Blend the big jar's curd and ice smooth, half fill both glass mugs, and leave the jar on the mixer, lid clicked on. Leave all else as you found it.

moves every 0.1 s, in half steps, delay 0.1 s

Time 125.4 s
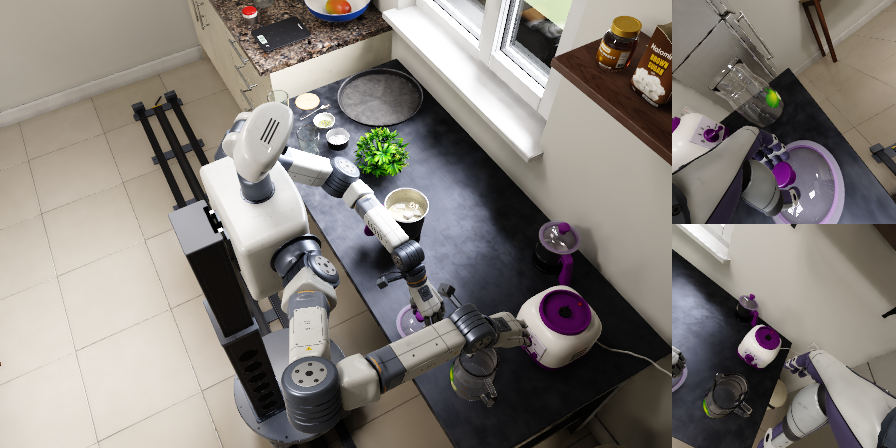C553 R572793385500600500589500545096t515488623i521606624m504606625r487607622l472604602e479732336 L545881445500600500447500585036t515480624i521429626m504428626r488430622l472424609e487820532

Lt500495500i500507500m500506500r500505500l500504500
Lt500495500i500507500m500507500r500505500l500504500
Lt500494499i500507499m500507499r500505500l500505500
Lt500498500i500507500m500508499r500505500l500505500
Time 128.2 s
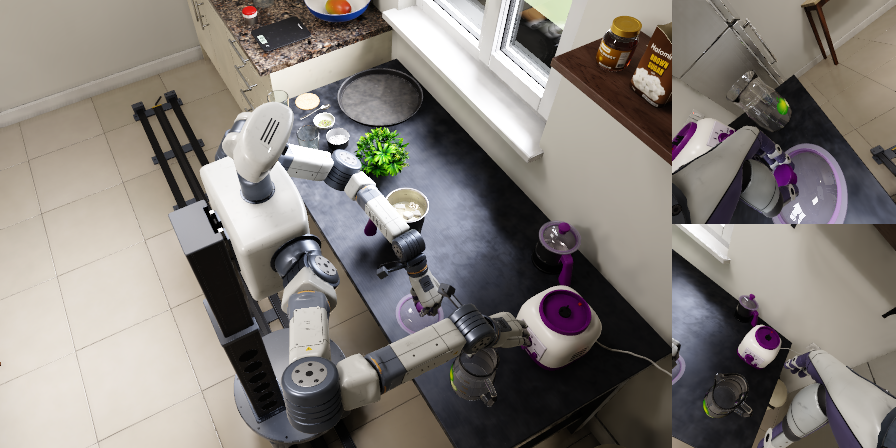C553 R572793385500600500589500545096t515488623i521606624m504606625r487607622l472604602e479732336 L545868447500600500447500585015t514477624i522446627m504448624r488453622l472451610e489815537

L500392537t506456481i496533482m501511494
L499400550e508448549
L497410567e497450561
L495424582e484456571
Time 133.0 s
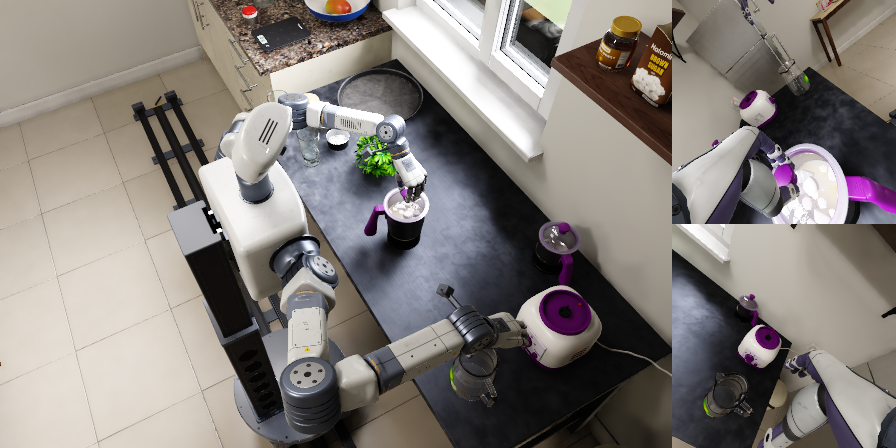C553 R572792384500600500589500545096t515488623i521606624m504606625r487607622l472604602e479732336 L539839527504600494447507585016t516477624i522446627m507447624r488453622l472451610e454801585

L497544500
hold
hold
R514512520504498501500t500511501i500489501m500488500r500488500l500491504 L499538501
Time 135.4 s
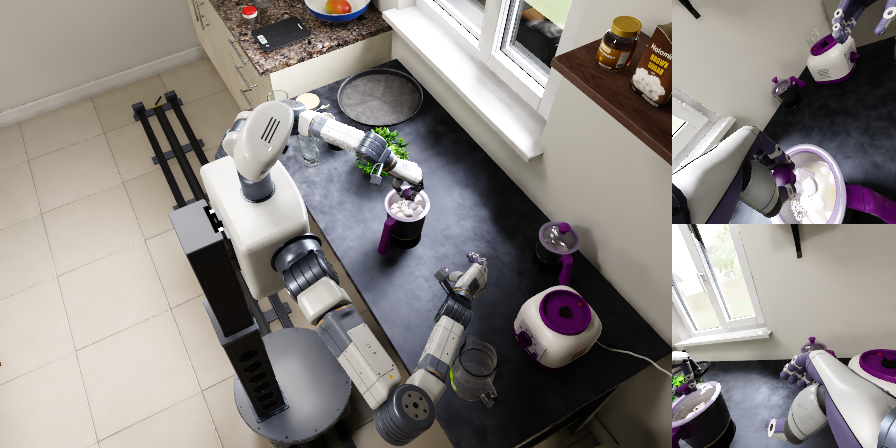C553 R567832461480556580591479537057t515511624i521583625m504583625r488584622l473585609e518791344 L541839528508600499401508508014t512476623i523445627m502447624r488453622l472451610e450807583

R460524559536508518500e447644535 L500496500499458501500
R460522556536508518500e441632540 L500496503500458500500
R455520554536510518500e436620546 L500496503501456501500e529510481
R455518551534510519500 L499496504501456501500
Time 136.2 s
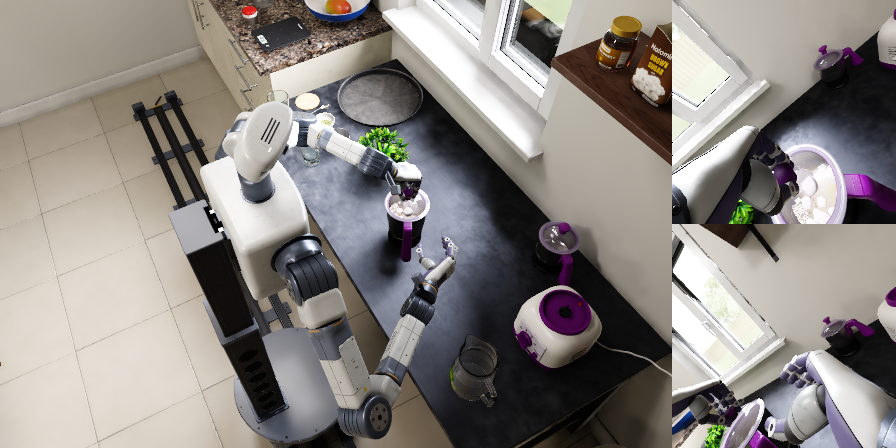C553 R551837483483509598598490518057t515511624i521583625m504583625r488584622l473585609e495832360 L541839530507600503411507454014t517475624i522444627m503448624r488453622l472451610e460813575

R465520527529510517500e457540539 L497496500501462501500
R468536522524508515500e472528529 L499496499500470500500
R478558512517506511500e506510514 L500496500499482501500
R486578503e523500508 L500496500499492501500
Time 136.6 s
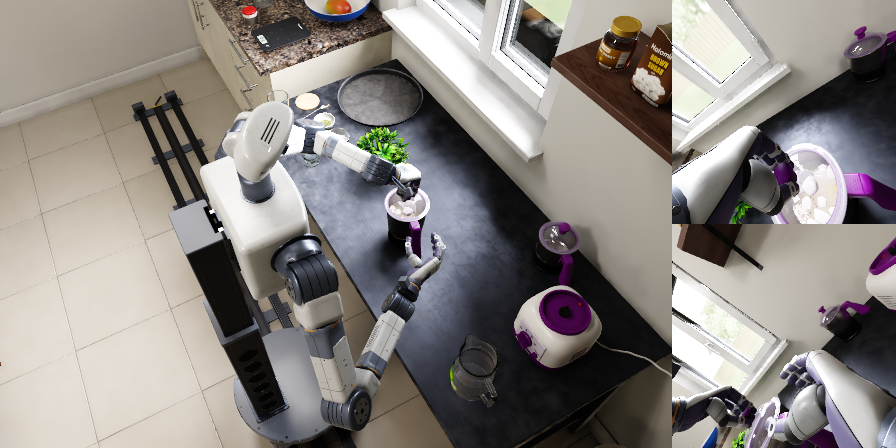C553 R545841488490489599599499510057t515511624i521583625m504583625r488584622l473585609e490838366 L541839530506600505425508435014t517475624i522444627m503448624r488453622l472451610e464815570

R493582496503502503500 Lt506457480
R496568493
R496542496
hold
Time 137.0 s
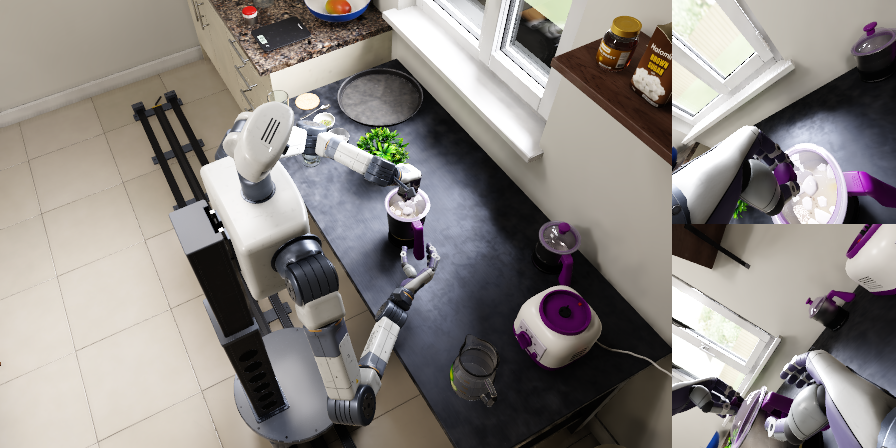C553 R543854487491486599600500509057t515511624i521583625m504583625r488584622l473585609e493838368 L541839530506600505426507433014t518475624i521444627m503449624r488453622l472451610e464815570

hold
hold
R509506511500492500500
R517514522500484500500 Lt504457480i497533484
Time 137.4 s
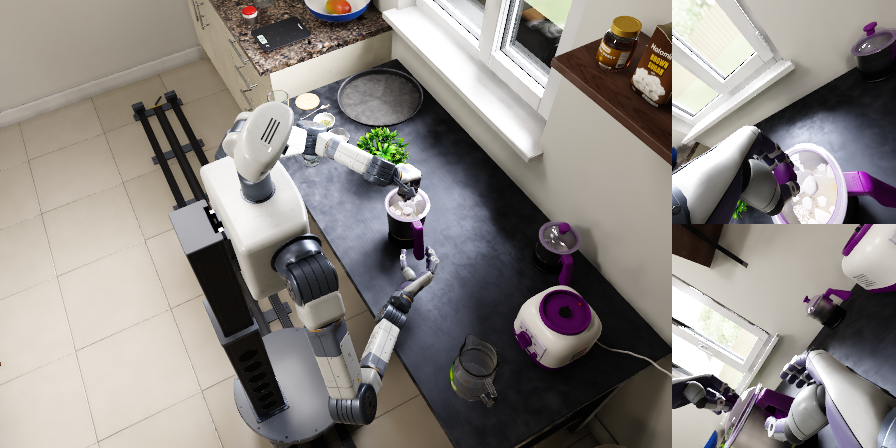C553 R543856487491486599600500509057t515511624i521583625m504583625r488584622l473585609e495838368 L541839530506600505426507433014t518475624i521444627m503449624r488453622l472451610e465815570

R532522536500476500500
R536526546500472500500
R532524551499474499500
R516518549499480499500
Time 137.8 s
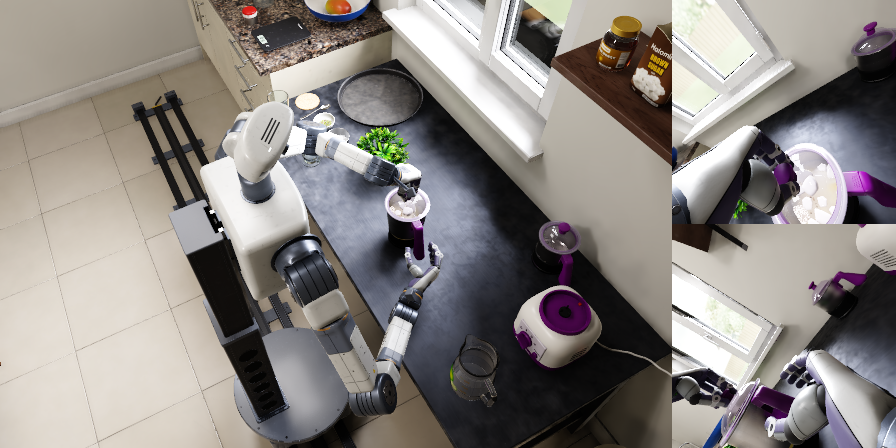C553 R548860493478485596597500523057t515511624i521583625m504583625r488584622l473585609e508836373 L541839530506600505426507433014t517475624i522443627m503449624r488453622l472451610e465815570

R499512547499488499500
R491504544 Lt503457480
R486502543
R485500541
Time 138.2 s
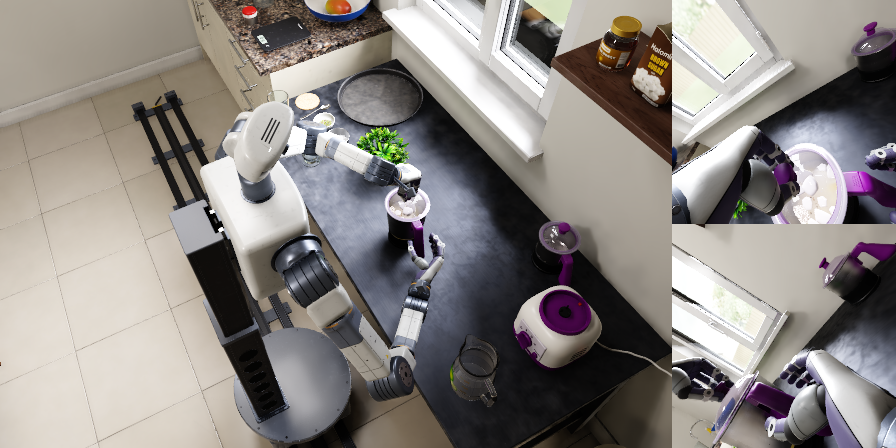C553 R549863503468486594595499532057t515511624i521583625m504583625r488584622l473585609e516836382 L541839530506600505426507433014t517475624i522443627m503449624r488453622l472451610e464815570

R486502534
R489502526
hold
R497500506 Lt502457480
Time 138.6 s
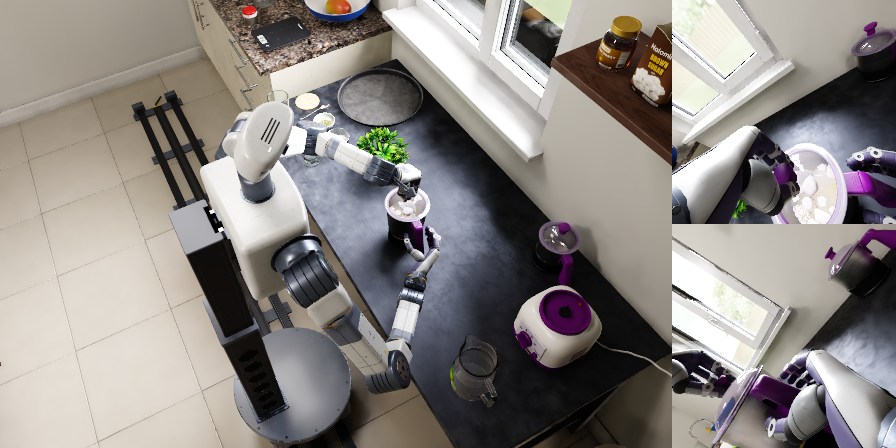C553 R546863509468486594595499532057t515511624i521583625m504583625r488584622l473585609e515839387 L541839530506600505426507433014t517475624i522443627m503449624r488453622l472451610e465815570

hold
Rt500505500i500495500m500495500r500495500l500495500 Lt500476493i498518493m501505497
Lt501500500i500501500m500501500
Rt500505500i500495500m500495500r500495500l500496500 Lt501502500i500498500m500498500r500498500l500498500
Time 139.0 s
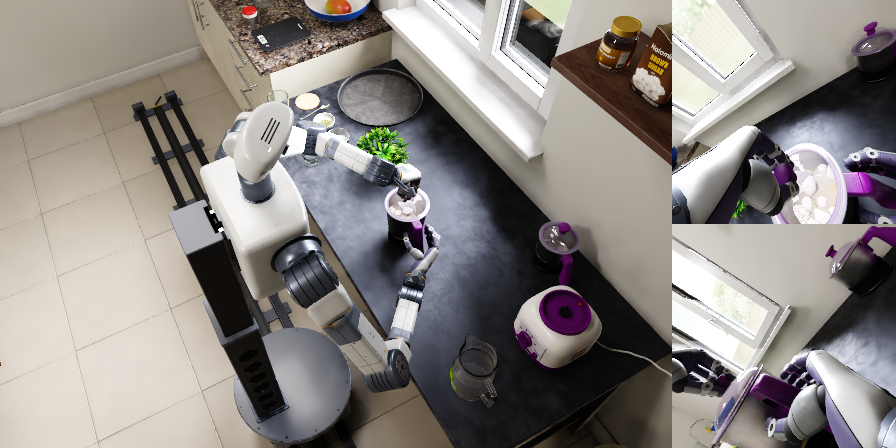C553 R546863510468486594595499532052t515513624i521580625m504581625r488581622l473582609e515839388 L541839530506600505426508433015t516476624i521443627m502448624r488453622l472451610e464815570

Rt500504500i500495500m500495500r500495500l500496500 Lt501503500i500496500m500496500r500495500l499496500
Rt500504500i500495500m500495500r500495500l500496500 Lt500506499i500487497m499486500r499480502l500487500
Ri500495500m500495500r500495500l500496500 Lt499517499i500474496m500475500r499470500l500470500
Rt500504500i500495500m500495500r500495500l500496500 Lt498521500i499472496m501473501r500468499l500472501
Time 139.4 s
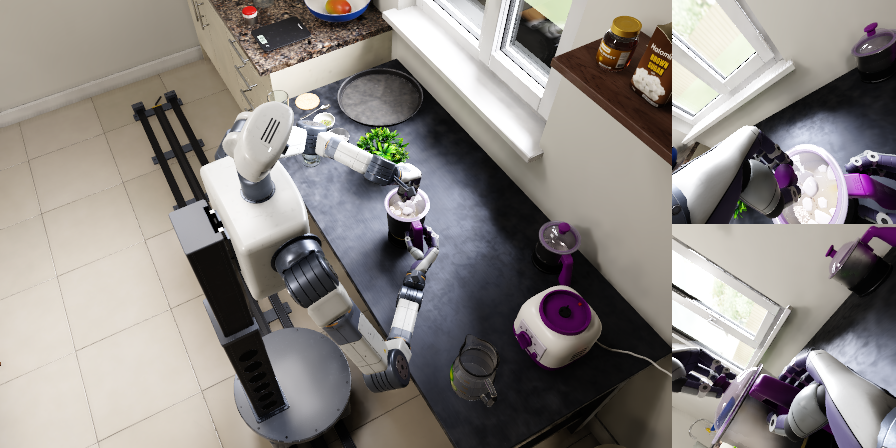C553 R546863510468486594595500532042t515518624i521575625m504575625r488576622l473578609e515839388 L541839530506600505426507433025t517480624i521438628m502442624r487445623l471446610e465815570

Rt500504500i500495500m500495500r500495500l500495500 Lt498510501i499483499m502481501r501480498l501479500
Rt500504500i500495500m500495500r500495500l500495500 Lt499499500i500496500l501489499
Rt500504500i500495500m500495500r500495500l500495500 Lm501497500l501494499
Rt500504500i500495500m500495500r500494500l500495500 Lt500496500
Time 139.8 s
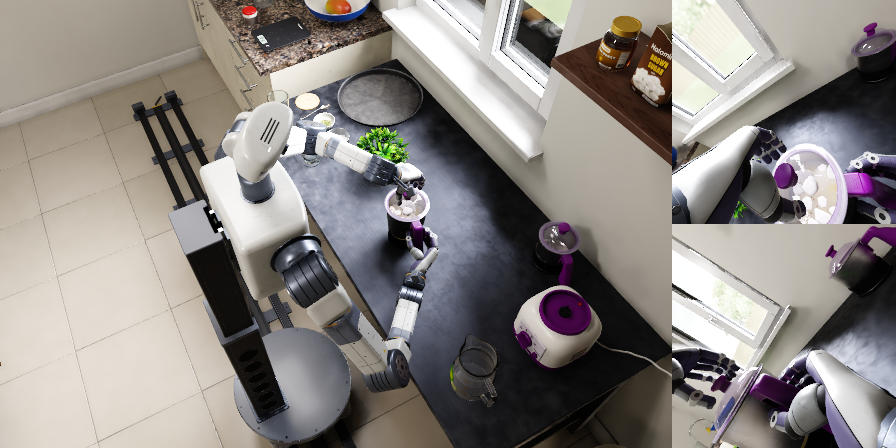C553 R546863510468486594595499532031t515522624i521569626m504569625r488569622l473572609e515839388 L541839530506600504426507433067t515496624i521413625m503415626r488415621l472415610e465815570

Rt500504500i500494500m500495500r500494500l500495500
Rt499504500i500494500m500495500r500494500l500495500
Rt499505500i500494500m500495500r500494500l500495500
Rt500505500i500494500m500495500r500494500l500495500
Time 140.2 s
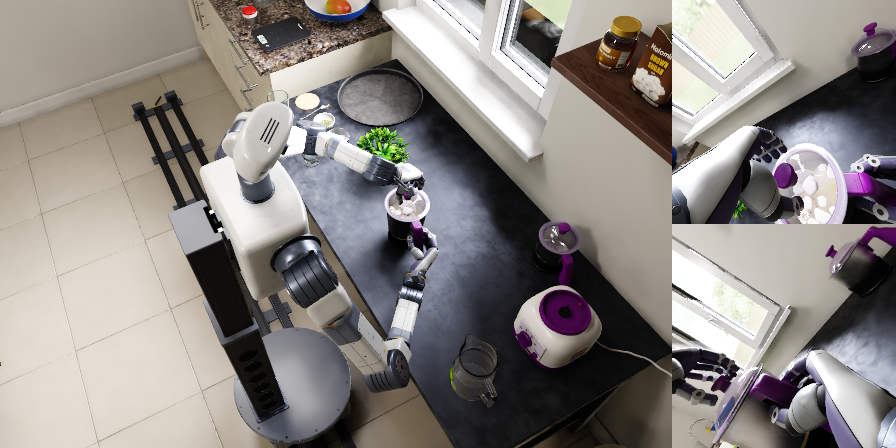C553 R546863510468486594595499532020t515527624i521562626m504563625r488562622l472566609e515839388 L541839530505600504426507433063t515492624i521414625m504414625r488414621l472412610e465815570

Rt500505500i500494500m500495500r500494500l500495500 Li500501500
Rt500502500i500494500m500495500r500494500l500495500
Rt500499500i500494500m500495500r500494500l500494500
Rt500499500i500498500m500495500l500494500
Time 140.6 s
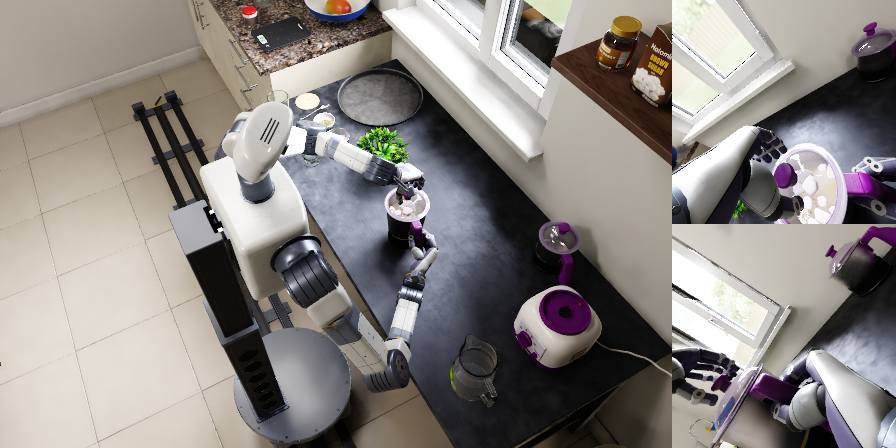C553 R546863510468486594595499532010t515531625i521555626m504556625r488554622l472559609e515839388 L541839530505600504426507433062t515492624i521414625m504414625r488414621l472412610e465815570

Rt501510498i499492497m500498499r500495499l500492500
Rt503529490i498483493m500495497
Rt506545479i498476488m500492495r500498500
Rt507548475i499473486m501492495l502497499 L500492500
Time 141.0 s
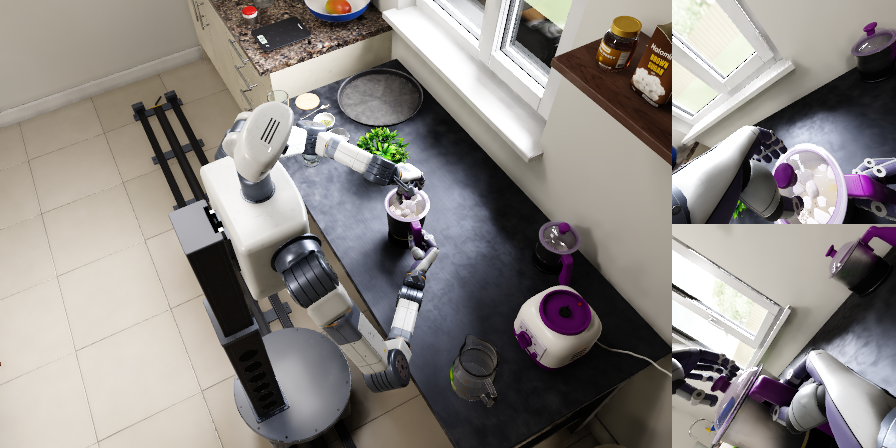C553 R546863510468486594595500532009t515529625i520555627m504551624r488548621l472551610e515839388 L541839530505600504426507433062t515492624i521414625m504414625r488414621l472412610e465815570

Rt506544477 L500480500
Rt505537480i498472485l503492497 L499460501
Rt504535482 L493442502500504500500
L482426507500510500500e506464523
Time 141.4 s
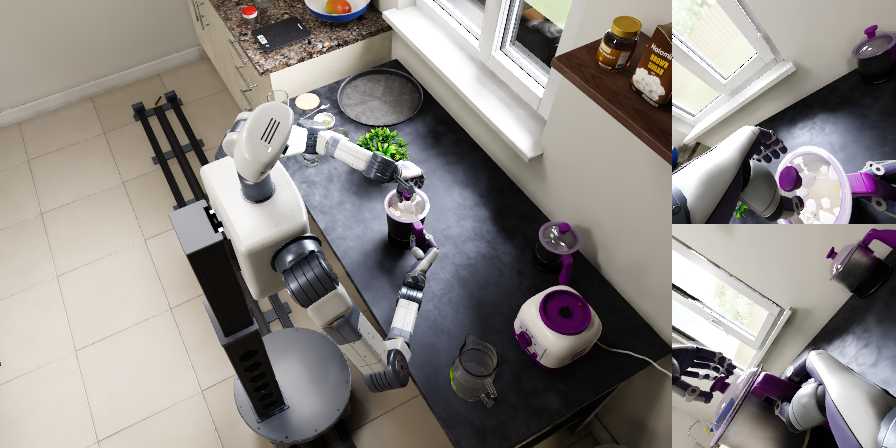C553 R546863510469486594595498531000t516538622i521555626m505545620r488548622l471555611e514839388 L541836530505600504426507433062t515492624i521414625m504414625r488414621l472412610e466814570

L466418515500520503500
R500498500 L449414523499530504500e470440557
L437410528499538504500e449414576
L431408531497540506500e435402581
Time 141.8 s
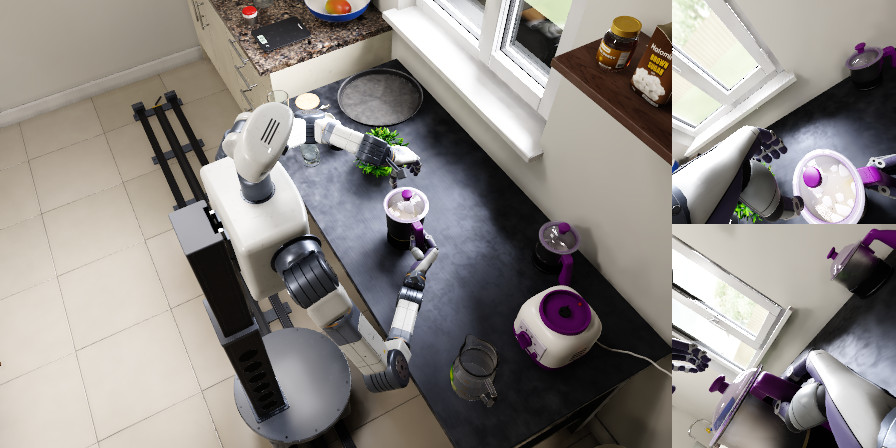C553 R546863510468486594595498532000t516537622i521555626m505545620r488548622l472554610e515839388 L533818533505600503417506445062t515492624i521415625m504414625r488414621l472412610e461801581

L428408531497542506500e427420566
L430410529497542506500e426440550
L430410529497542506500
Rt503534483l503492497 L438422526497536506500
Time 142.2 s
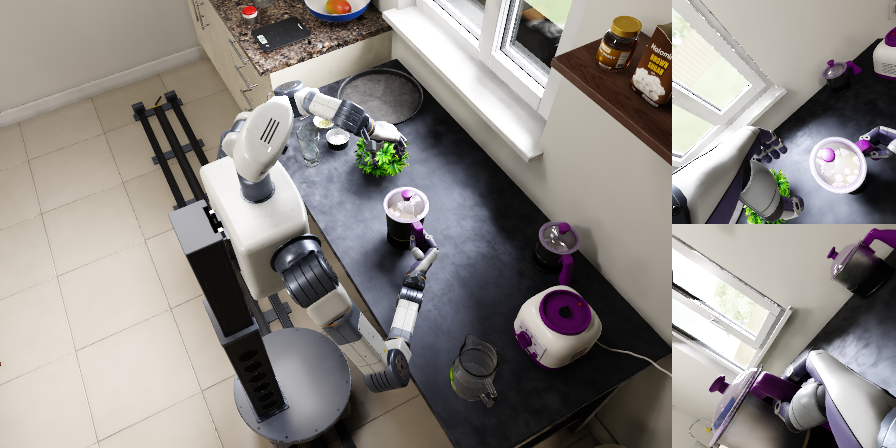C553 R546863510468486594595498532000t516537622i521555626m505545620r488548622l472554610e515839388 L521803538502600501406503467062t515492624i521415625m504414625r488414621l472412610e451790590

L449436520497530503500
L468460513499520501500
L486480506
hold
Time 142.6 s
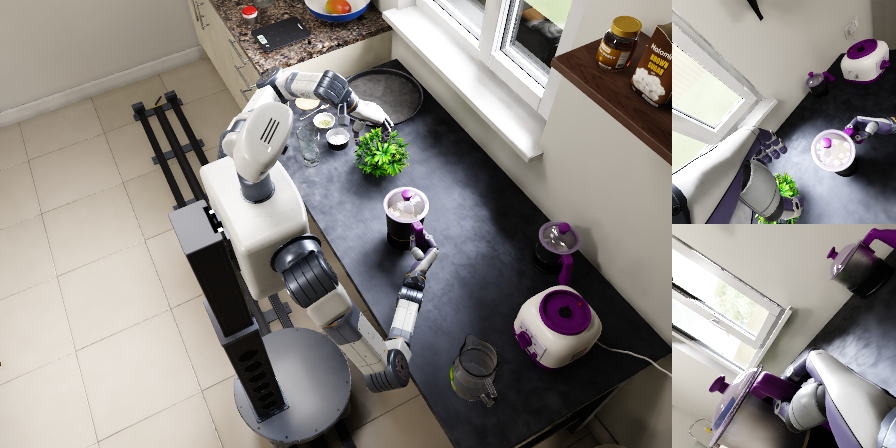C553 R546863510468486594595498532000t516537622i521555626m505545620r488548622l473554610e515839388 L511790542501600500401501488062t515492624i521415625m504414625r488414621l472412610e440783595

hold
hold
R499496501501500504500
R499492501506498506500t502533484
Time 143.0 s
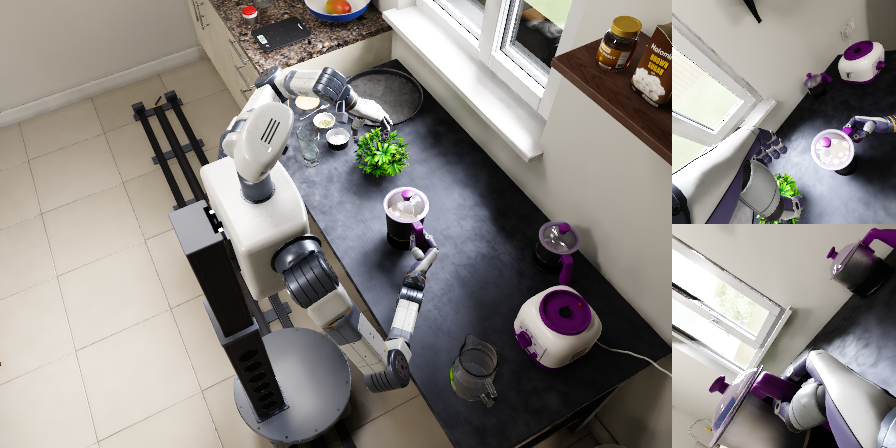C553 R546863510468486594595498532000t516537622i521555626m505545620r488548622l473554610e515839388 L511790542500600500401500488062t515492624i521415625m504414625r488414621l472412610e440783595

R499486501510498507500
R497480500513496507500
R496476501516496507500
R497474500517496508500
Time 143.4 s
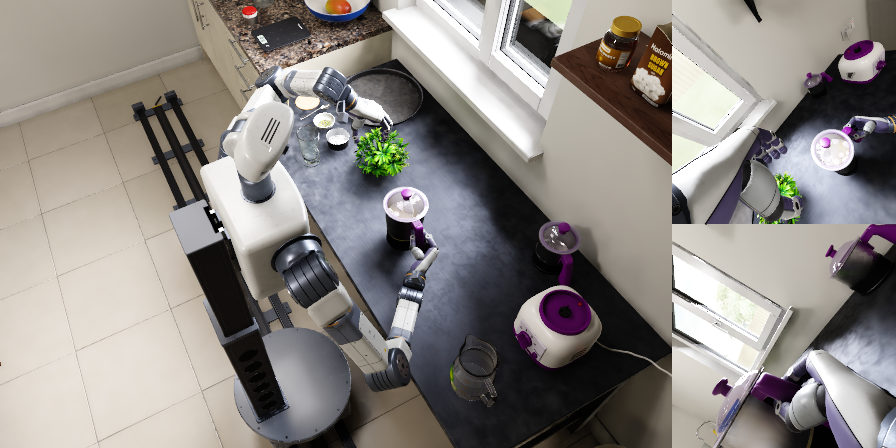C553 R546861510467480592594499533000t515538622i521553625m505545620r488548622l473552609e515839389 L511790542500600500401500488062t515492624i521415625m504414625r488414621l472412610e440783595

R496472501520496508500
R496470501521496507500t504534484l500497499
R494468503521496507500r500500501l499498500
R494464503523496508500
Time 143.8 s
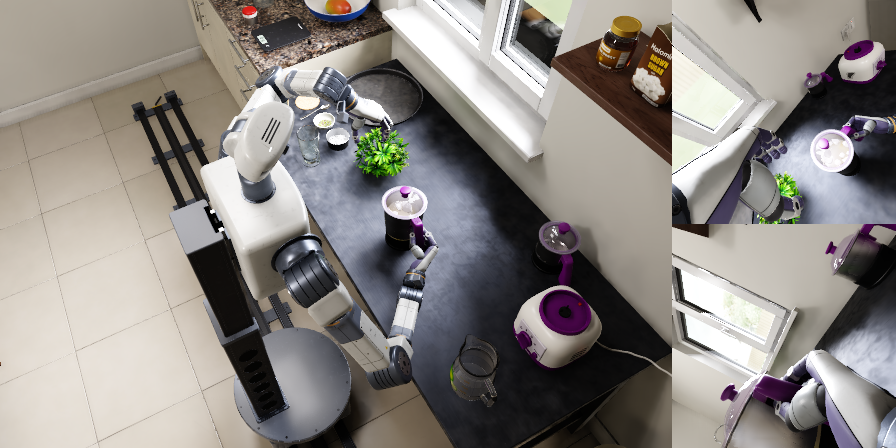C553 R545858510466471590594499535000t515537622i521553625m505545620r488545619l474548608e516839390 L511790542500600500401500488062t515492624i521415625m504414625r488414621l472412610e440783595

R494462503524496510500
R499460501526498508500
R503448500521498507500t503534483i498472485r500502502l499500500
R506432497517500505500
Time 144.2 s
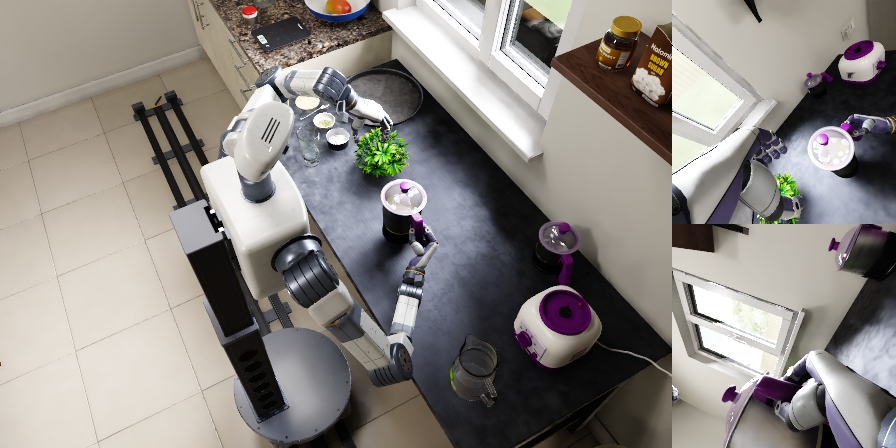C553 R545851510466459584593498537000t515537622i521553625m505545620r488545619l473548608e517839392 L511790542500600500401500488062t515492624i521415625m504414625r488414621l472412610e440783595

R511412494
R517402491510502504500r499504503
R520392491
R520388491507504504500r499505504l500499499
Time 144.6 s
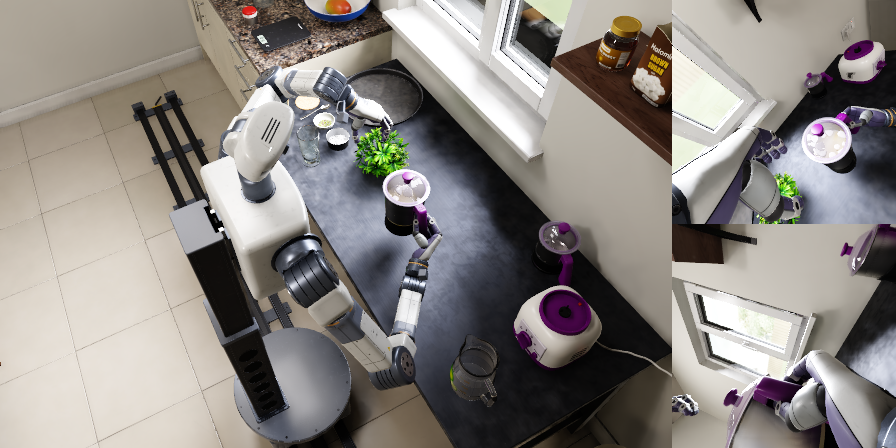C553 R548836509467455583593498536000t515537622i520553625m505545620r488544617l472548609e519836387 L511790542500600500401500488062t515492624i521415625m504414625r488414621l472412610e440783595

R522392488
R527396481
R538406473507502501500i498472485r499506504l500499500
R549414464
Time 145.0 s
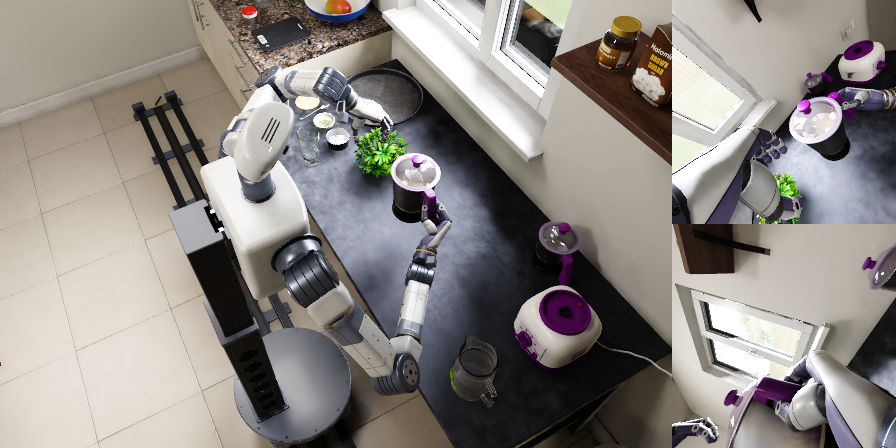C553 R553819507468455584594498535000t515537622i520553625m505545620r488545617l472548608e520833383 L511790543500600500401500488062t515492624i521415625m504414625r488414621l472412610e440783595

R559426457
R564430451507502504500t504533484r499507505l500499500
R564432451
R556438457
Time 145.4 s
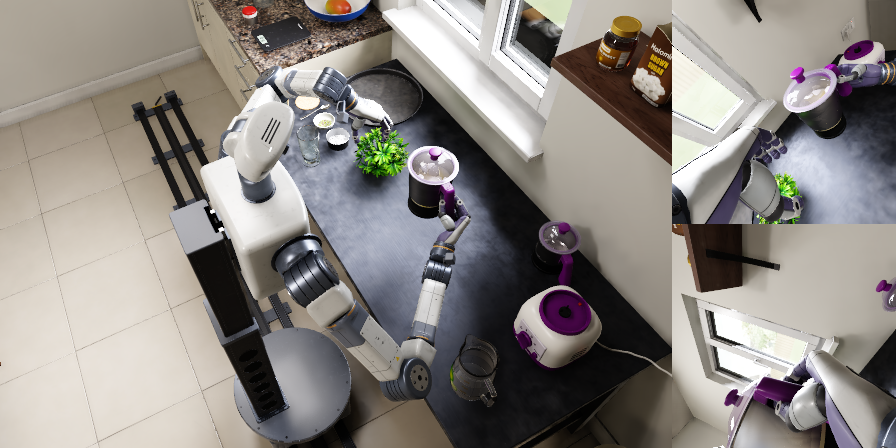C553 R564805499469455584594498534000t515538622i521553625m505545620r489545617l472548608e526825376 L511790542500600500401500488062t515492624i521415625m504414625r488414621l472412610e440783595

R545450465
R532462476
R515478487r499508505
R506486494
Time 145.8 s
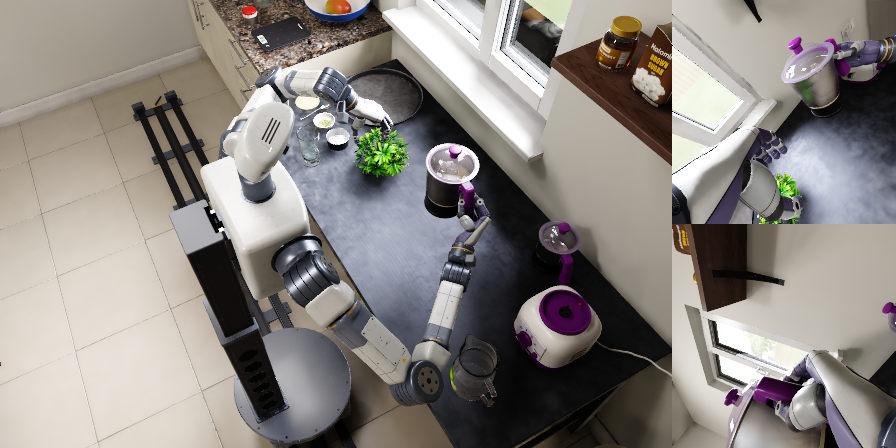C553 R574796492469455584594498533000t515538622i521553625m505545620r489545617l472548608e530816371 L511790542500600500401500488062t515492624i521415625m504414625r488414621l472412610e440783595

Ri497471484r499509505
hold
Ri497472485r498510506
hold
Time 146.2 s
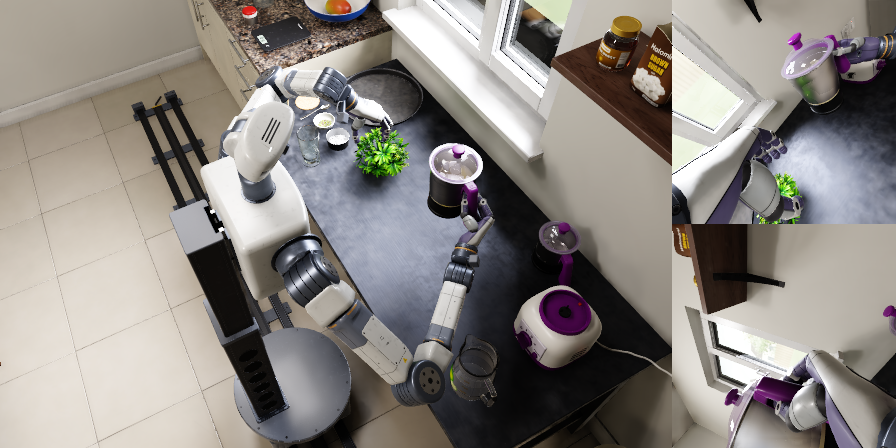C553 R575795491469455584594498533000t515538622i521553625m505545620r489545617l472548608e531815370 L511790542500600500401500488062t515492624i521415625m504414625r488414621l472412610e440783595

hold
R494490500
hold
hold
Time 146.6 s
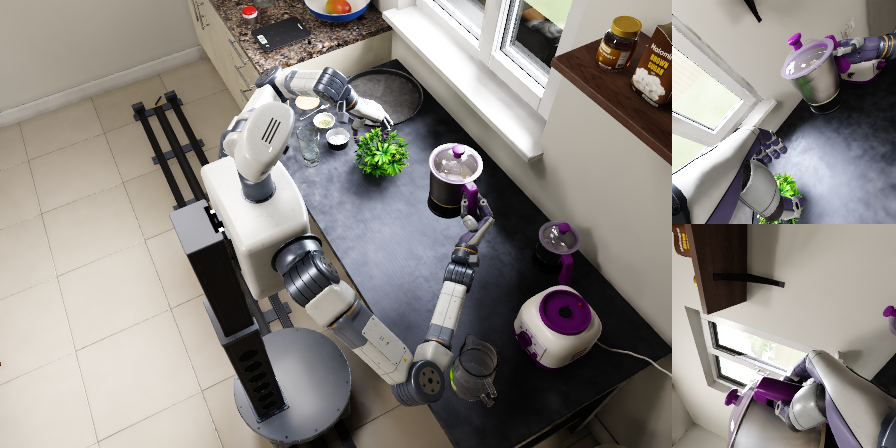C553 R575795491470455584594498533000t515538622i521553625m505545620r489545617l472548608e531815370 L511790542500600500401500488062t515492624i521415625m504414625r488414621l472412610e440783595

Ri497472485r498511507l501498499
hold
hold
B500497499
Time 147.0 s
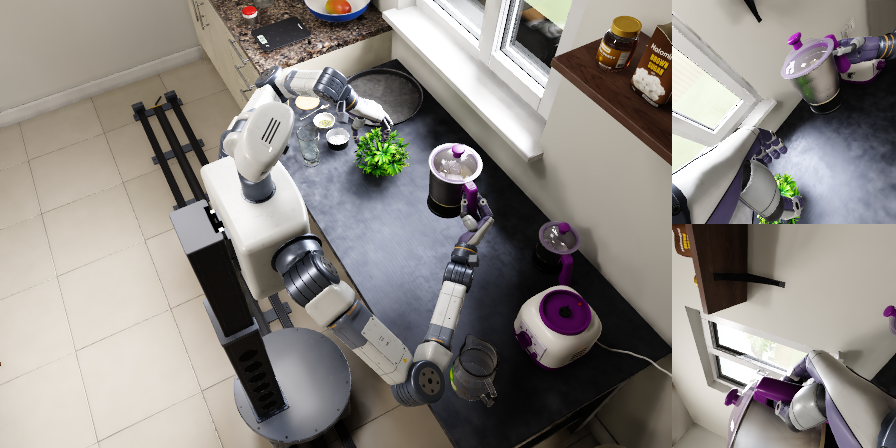C553 R575795491470455584594498533000t515538622i521553625m505545620r489545617l472547608e531815370 L511790542500600500401500488062t515492624i521415625m504414625r488414621l472412610e440783595

B500487494
R496492499509502503500i497472484r498513507 B500474488
R500494492 B500460482
L503496486501500501500 B501448478
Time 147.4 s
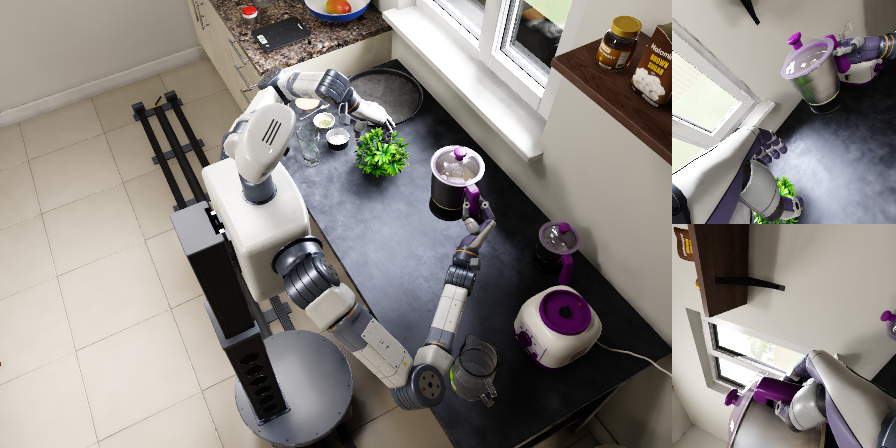C553 R578795484472454584595498531000t515538622i521553625m505545620r489545617l472547608e532817360 L516790536500600499401500490062t515492624i521415625m504414625r488414621l472412610e448783586

B502440474
B503437472
B504435472
B505439474
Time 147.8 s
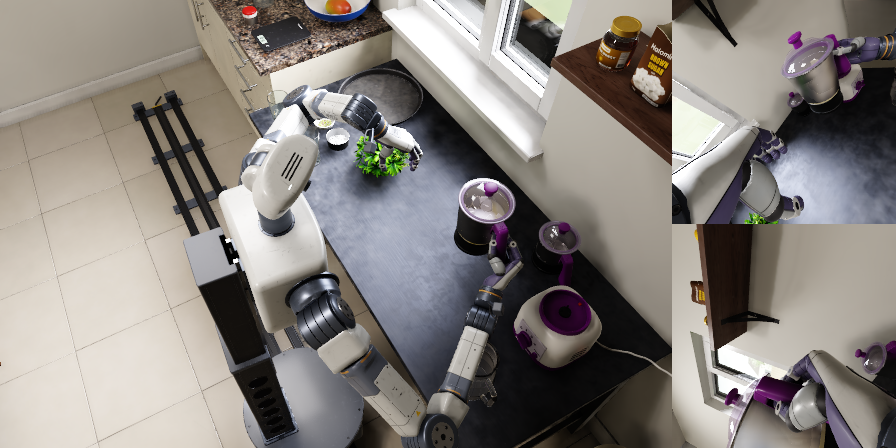C553 R592795448479454586597498523000t515538622i521552625m505545620r489545617l472547608e536816329 L534790506500600500400500498062t515492624i521415625m504414625r488414621l472412610e471783562

Ri497472485r498514508 B506446476
R494492506506498503500 B506455479
B505467485
Rt504533485i497470483 B503481491
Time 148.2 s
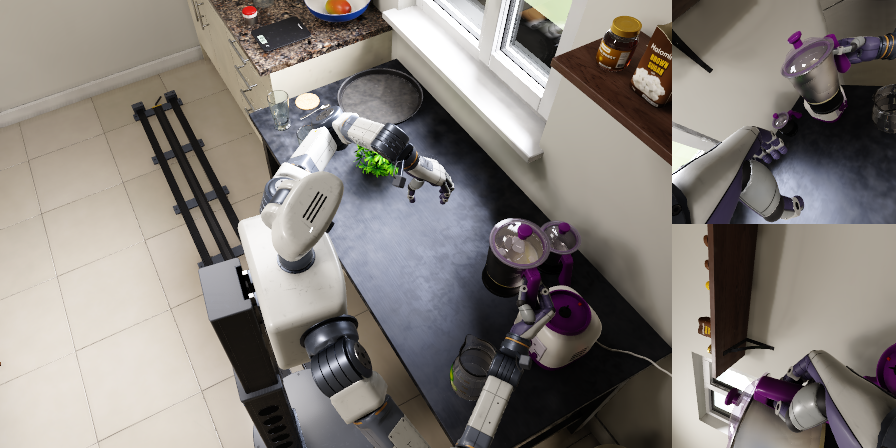C553 R603795421484454587598498517000t515538622i521553625m505545620r489545617l472547608e539816310 L548790482499600500400499503062t515492624i521415625m504414625r488414621l472412610e486783546

L492500509
hold
hold
hold
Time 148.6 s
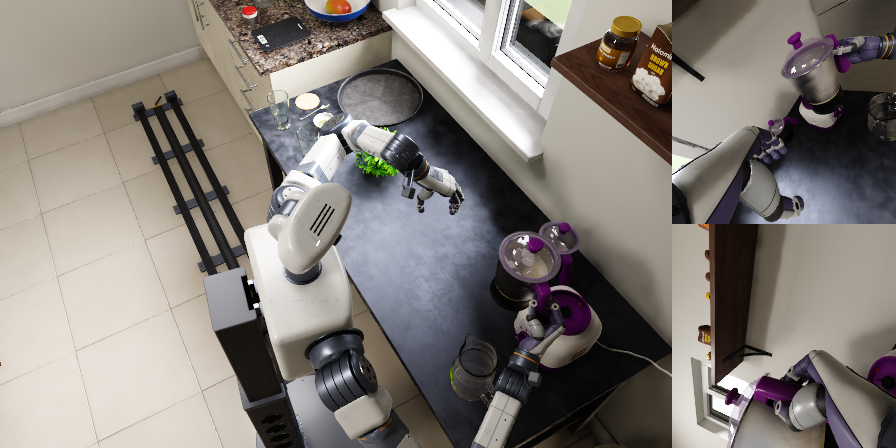C553 R604795416485454588599498516000t515538622i521553625m505545620r489546617l472547608e540816305 L551790477500600500400500505062t515492624i521415625m504414625r488414621l472412610e490783541

hold
hold
hold
hold
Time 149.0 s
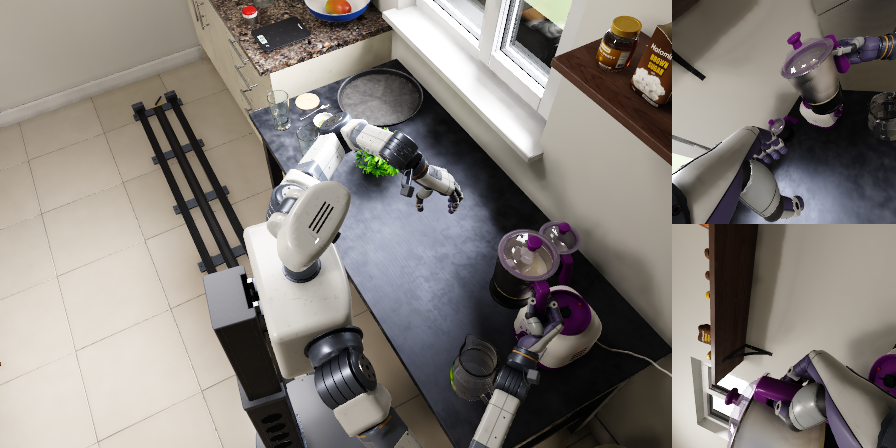C553 R605795415485454587599499516000t515538622i521553625m505545620r489546617l472547608e540816305 L551790477500600500400500505062t515492624i521415625m504414625r488414621l472412610e490783541

hold
hold
hold
R513494498
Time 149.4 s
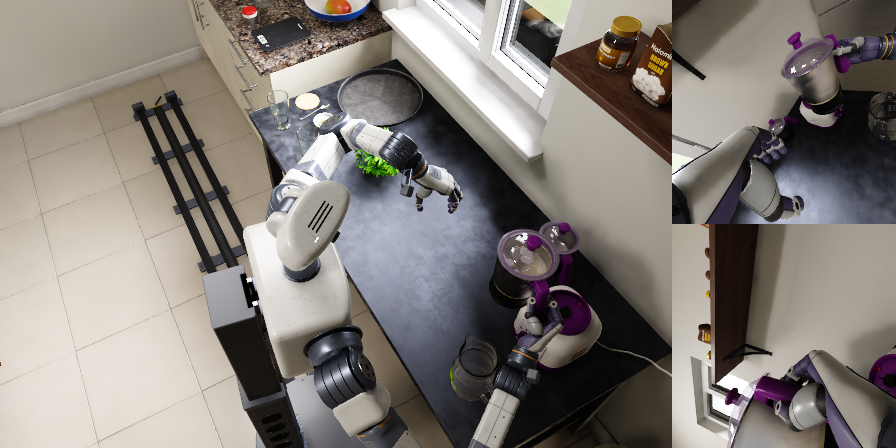C553 R604795416485454588599498516000t515538622i521553625m505545620r489546617l472547608e540816305 L551790477500600500400500505062t515492624i521415625m504414625r488414621l472412610e490783541

R527496498
R551496497506498500500
R568498496504498499500
R585498493
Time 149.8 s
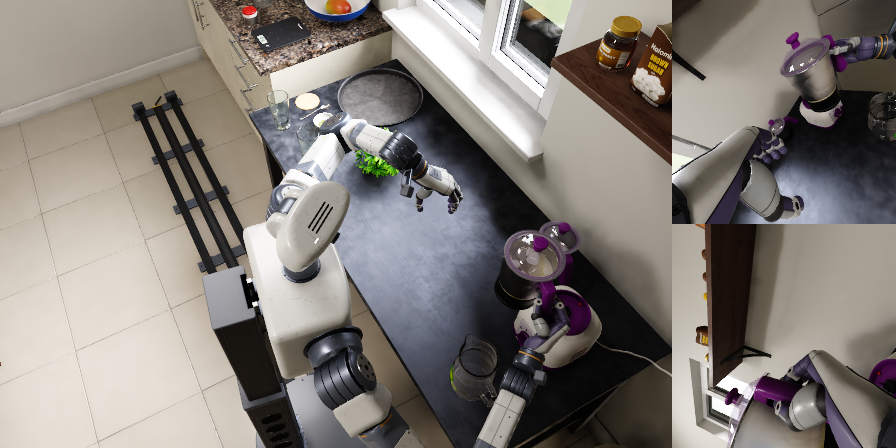C553 R611796415484454587598498517000t515538622i521553625m505545620r489545617l473547608e546812307 L551790477500600500400500505062t515492624i521415625m504414625r488414621l472412610e490783541

R589500492503498500500
R592500492503498500500
R586500495504498499500
R576508496
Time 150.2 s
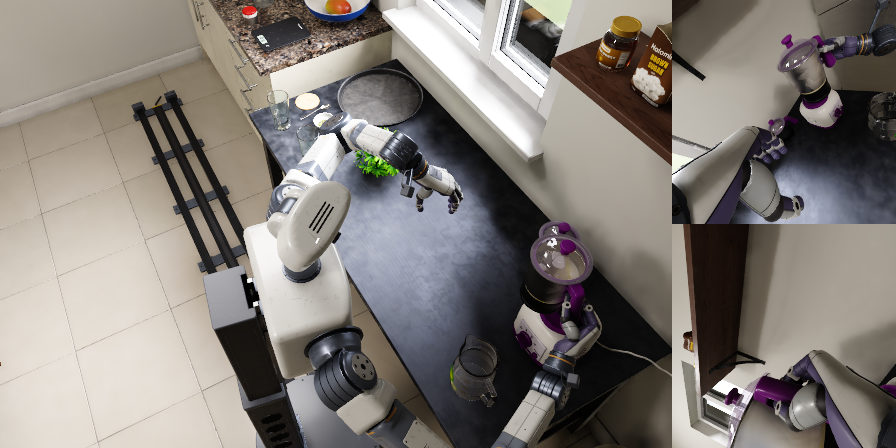C553 R629798413482457588598497519000t515538622i521553625m505545620r489545617l472547608e556806315 L551790477500600500400500505062t515492624i521415625m504414625r488414621l472412610e490783541

R564518498506500500500
R548534499
R535544501
R523550503
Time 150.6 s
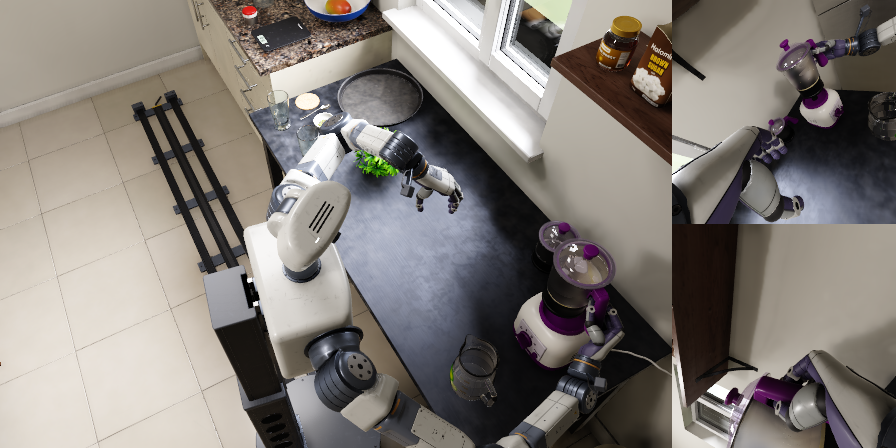C553 R640803413481457588598496519000t515538622i521553625m505545620r489546617l472547608e560806322 L551790477500600500400500505062t515492624i521415625m504414625r488414621l472412610e490783541

R520546503
R513536504
R509522503t505533484l499498499
R501508501
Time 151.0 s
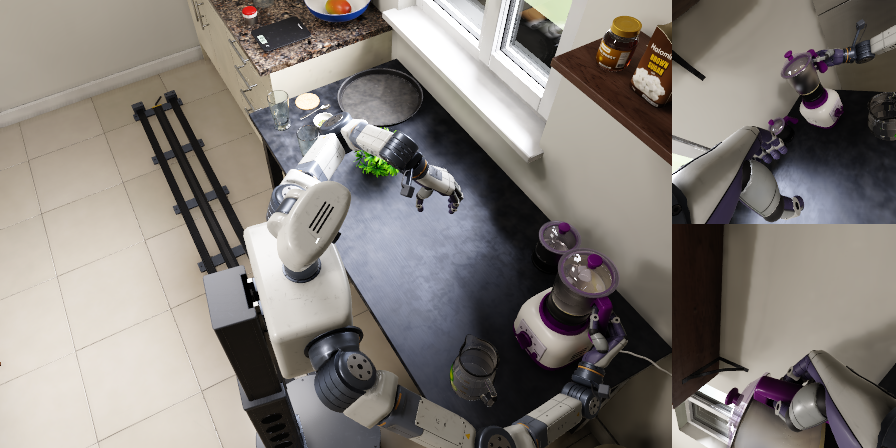C553 R645814413481457589598496519000t515537622i521553625m505545620r489545617l473547608e562810333 L551790477500600500400500505062t515492624i521415625m504414625r488414621l472412610e490783541

hold
hold
hold
hold
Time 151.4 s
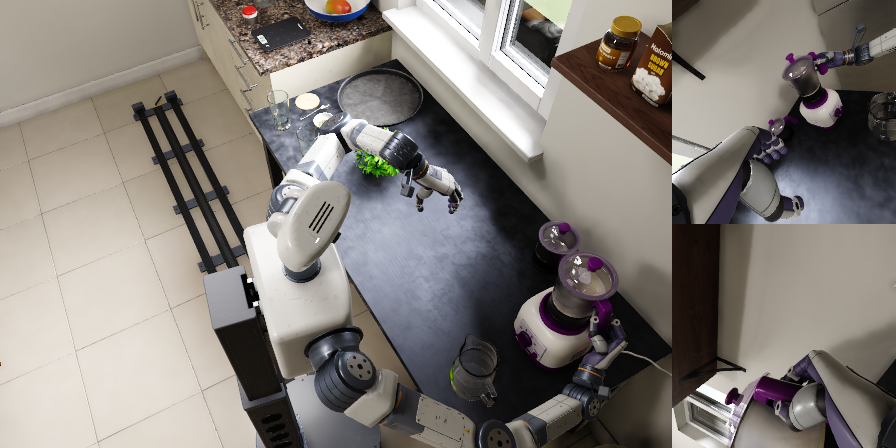C553 R646816413481457588598496519000t515537622i521553625m505545620r489545617l473547607e562810334 L551790477500600500400500505062t515492624i521415625m504414625r488414621l472412610e490783541

hold
hold
R496488501
hold
hold
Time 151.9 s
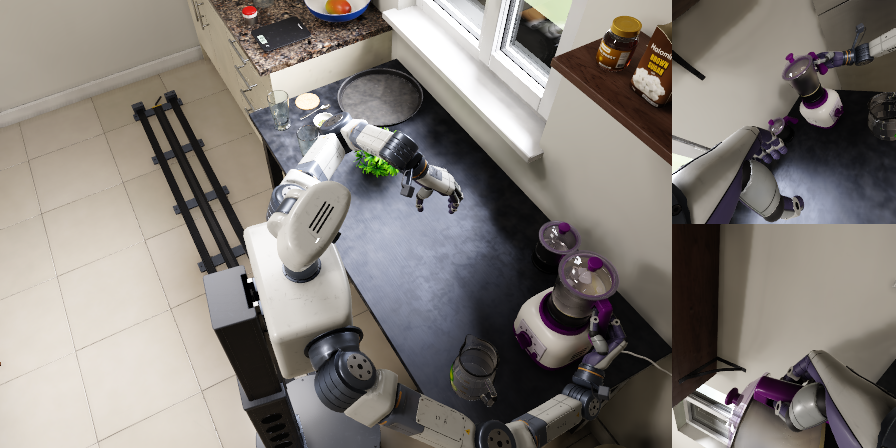C553 R646816413481457588598496519000t515537622i521553625m505545620r489545617l473547607e562810334 L551790477500600500400500505062t515492624i521415625m504414625r488414621l472412610e490783541

hold
R496492501
hold
R494494503
R494496503507498501500
R494502503
